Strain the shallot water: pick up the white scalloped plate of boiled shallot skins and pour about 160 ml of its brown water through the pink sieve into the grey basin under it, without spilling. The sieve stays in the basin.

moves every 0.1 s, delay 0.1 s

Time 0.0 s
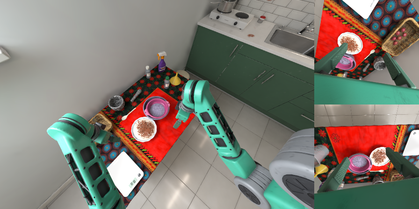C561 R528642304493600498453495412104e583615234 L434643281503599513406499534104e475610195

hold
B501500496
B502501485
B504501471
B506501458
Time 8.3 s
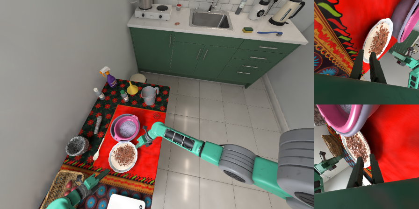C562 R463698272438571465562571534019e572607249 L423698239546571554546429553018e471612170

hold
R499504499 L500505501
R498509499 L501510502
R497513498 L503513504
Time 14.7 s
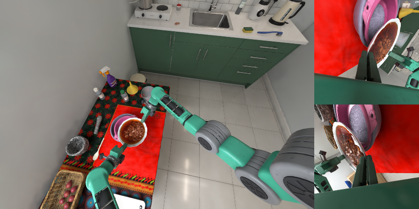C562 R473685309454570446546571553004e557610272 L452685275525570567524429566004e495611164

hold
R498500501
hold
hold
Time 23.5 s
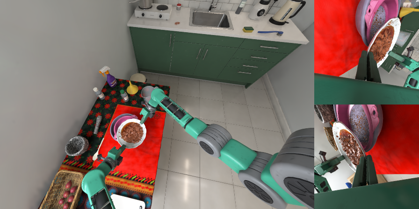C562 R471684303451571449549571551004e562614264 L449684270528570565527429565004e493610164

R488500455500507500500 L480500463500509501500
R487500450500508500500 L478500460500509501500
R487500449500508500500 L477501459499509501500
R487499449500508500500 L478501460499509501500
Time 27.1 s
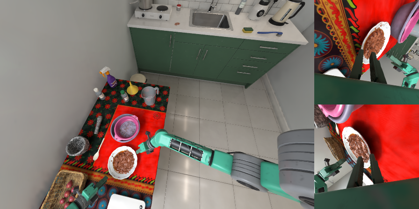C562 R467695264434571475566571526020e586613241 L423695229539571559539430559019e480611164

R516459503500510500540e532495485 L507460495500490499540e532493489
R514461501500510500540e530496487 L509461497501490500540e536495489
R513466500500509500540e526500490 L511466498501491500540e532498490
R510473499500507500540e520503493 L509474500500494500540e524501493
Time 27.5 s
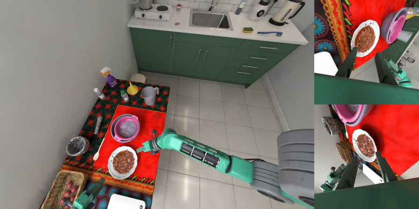C562 R471679265431571486569570515058e599613234 L423678226528571565528429565057e494609158

R504483499500504500540e511502497 L505485501500497500540e513501496
R500495500500501500533e503501499 L502495501500499499533
R499500500e499501500
Re500500500 L500500500
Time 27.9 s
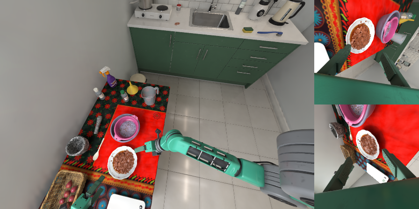C562 R476670265430571489570570511094e606611233 L428670226525571566525430566093e500607157

hold
hold
L500501500
hold
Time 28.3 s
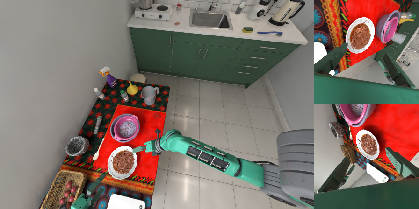C562 R476670265430571489570570512104e606611233 L428670226526571566525430566104e500607157

L501501499
hold
hold
hold
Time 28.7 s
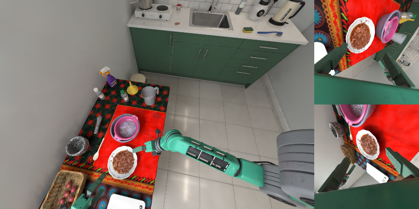C562 R476670265430571489570570512104e606611233 L428671226526571566525430566104e500607157

hold
hold
hold
hold
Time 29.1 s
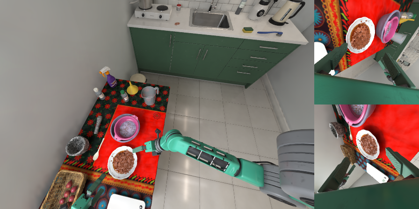C562 R476670265430571489570570512104e606611233 L428671226526571566525430566104e500607157

hold
hold
hold
hold
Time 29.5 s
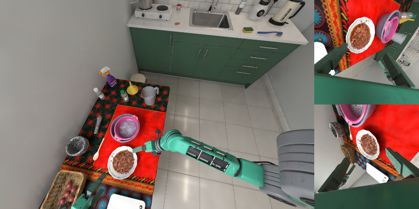C562 R476670265430571489570570512104e606611233 L428671226526571566525430566104e500607157

hold
hold
hold
hold
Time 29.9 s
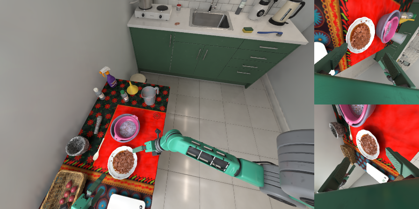C562 R476670265430571489570570512104e606611233 L428671226526571566525430566104e500607157

hold
hold
hold
hold
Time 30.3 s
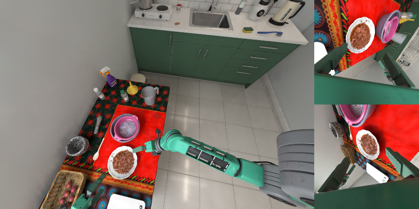C562 R476670265430571489570570512104e606611233 L428671226526571566525430566104e500607157

hold
hold
hold
hold
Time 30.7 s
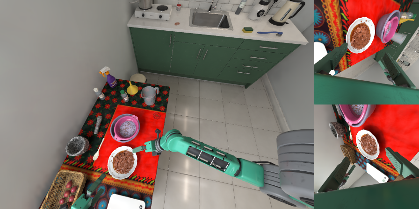C562 R476670265430571489570570512104e606611233 L428671226526571566525430566104e500607157

hold
hold
hold
hold
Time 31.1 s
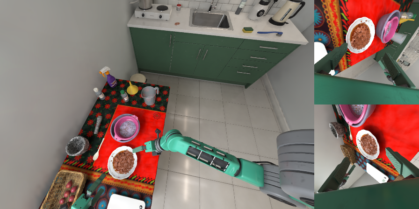C562 R476670265430571489570570512104e606611233 L428671226526571566525430566104e500607157

hold
hold
hold
hold
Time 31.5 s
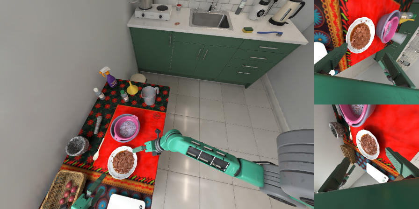C562 R476670265430571489570570512104e606611233 L428671226526571566525430566104e500607157

hold
hold
hold
hold
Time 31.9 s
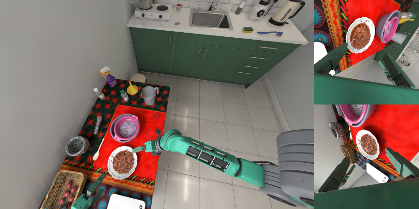C562 R476670265430571489570570512104e606611233 L428671226526571566525430566104e500607157

hold
hold
hold
hold
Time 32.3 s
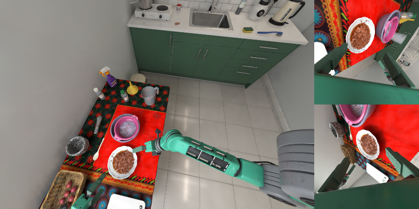C562 R476670265430571489570570512104e606611233 L428671226526571566525430566104e500607157

hold
hold
hold
hold
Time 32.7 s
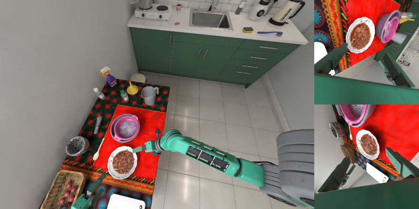C562 R476670265430571489570570512104e606611233 L428671226526571566525430566104e500607157

hold
hold
hold
hold
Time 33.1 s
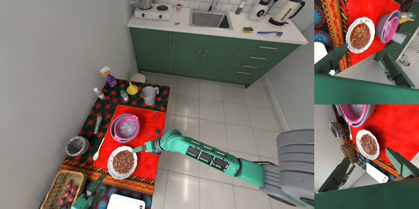C562 R476670265430571489570570512104e606611233 L428671226526571566525430566104e500607157

hold
hold
hold
hold
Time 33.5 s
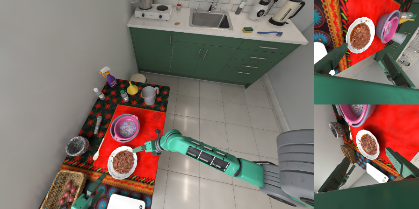C562 R476670265430571489570570512104e606611233 L428671226526571566525430566104e500607157

hold
hold
hold
hold
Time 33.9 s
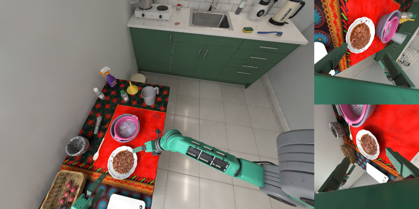C562 R476670265430571489570570512104e606611233 L428671226526571566525430566104e500607157

hold
hold
hold
hold
